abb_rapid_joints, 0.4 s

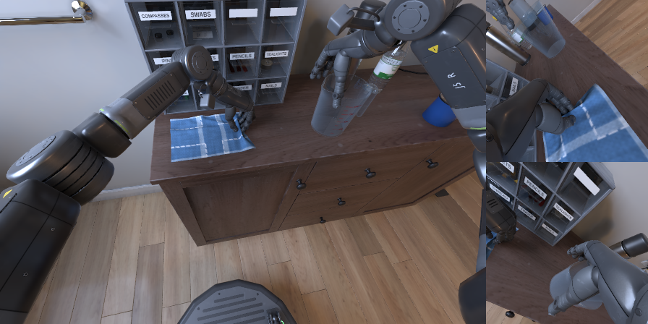R joints 85 57 -45 108 -115 95 -141, 540 -300 165, 0 0 -100, 100 0 0, 96, tips 15 -12 123, 21 106 124, 4 106 125, -13 107 122, -28 104 102. L joints 87 1 -67 53 91 -71 -43, 591 -105 15, 0 -2 -100, -3 100 -2, 7, tips 15 -35 125, 21 -56 126, 4 -59 125, -12 -57 122, -28 -58 109. Torso joints 169. Camera 165 -18 438, 57 -14 -81, -19 -98 3
T_ROB_R: MoveAbsJ [84.7,57.1,-45.1,108.4,-115.3,95.2,-140.7], vmax, fine, tool0;
T_ROB_R: g_MoveTo 96.0;
T_ROB_R: Set_thumb [14.9,-12.0,123.1];
T_ROB_R: Set_index [21.1,105.6,124.2];
T_ROB_R: Set_middle [3.9,106.3,125.3];
T_ROB_R: Set_ring [-12.6,106.7,121.6];
T_ROB_R: Set_little [-28.2,104.3,102.2];
T_ROB_L: MoveAbsJ [87.3,1.3,-67.3,53.1,91.1,-70.5,-43.3], vmax, fine, tool0;
T_ROB_L: g_MoveTo 7.3;
T_ROB_L: Set_thumb [15.1,-35.0,124.6];
T_ROB_L: Set_index [20.9,-56.1,125.8];
T_ROB_L: Set_middle [4.2,-58.6,125.0];
T_ROB_L: Set_ring [-12.4,-56.8,121.8];
T_ROB_L: Set_little [-28.0,-57.6,109.4];
Set_torso [168.8];

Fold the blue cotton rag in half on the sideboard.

T_ROB_L: MoveAbsJ [87.1,2.3,-67.2,54.1,91.0,-70.9,-43.2], vmax, fine, tool0;
T_ROB_L: g_MoveTo 0.0;
T_ROB_L: Set_thumb [15.2,-42.8,124.7];
T_ROB_L: Set_index [20.9,-46.1,124.2];
T_ROB_L: Set_middle [4.2,-51.2,125.4];
T_ROB_L: Set_ring [-12.5,-47.7,121.9];
T_ROB_L: Set_little [-27.0,-49.8,109.4];
